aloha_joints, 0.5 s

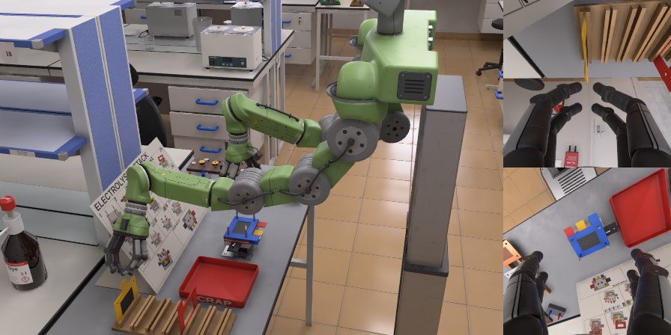R joints -22 -23 93 47 69 -158 25, 448 -52 236, 0 0 -100, 42 91 0, 126, tips 18 -74 147, 18 74 147, -18 73 147, -18 -74 147. L joints -1 34 24 38 -1 -113 31, 661 343 167, 5 61 -79, -100 7 -1, 15, tips 19 16 146, 18 -16 147, -18 -15 147, -18 15 146. Torso joints 828. Base. Camera -21 1324 1076, 26 -84 -48, -96 -28 -4
[-0.014, 0.599, 0.422, 0.665, -0.011, -1.972, 0.542, 0.12, 0.019, 0.016, 0.146, 0.018, -0.016, 0.147, -0.018, -0.015, 0.147, -0.018, 0.015, 0.146, -0.381, -0.408, 1.624, 0.818, 1.196, -2.756, 0.442, 1.00, 0.018, -0.074, 0.147, 0.018, 0.074, 0.147, -0.018, 0.073, 0.147, -0.018, -0.074, 0.147, 0.828, 0.000, 0.000, 0.000]

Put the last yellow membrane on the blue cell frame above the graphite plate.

[0.083, 0.752, 0.391, 0.523, 0.263, -2.008, 0.567, 0.12, 0.019, 0.016, 0.146, 0.018, -0.016, 0.147, -0.018, -0.015, 0.146, -0.018, 0.015, 0.146, -0.381, -0.410, 1.625, 0.818, 1.197, -2.757, 0.443, 1.00, 0.018, -0.073, 0.148, 0.018, 0.074, 0.147, -0.018, 0.073, 0.147, -0.018, -0.074, 0.147, 0.828, 0.000, 0.000, 0.000]
